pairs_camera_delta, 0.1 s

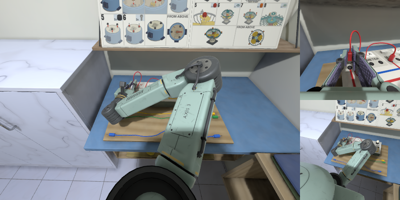R -97 -92 673, 23 -61 76, 97 17 -15, 12. Base. Camera 1347, 0 -70 -72

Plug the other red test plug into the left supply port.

position x=+0 y=+8 z=+9 rotation rx=+0.2 ry=+0.7 rz=+0.0 grip=-12
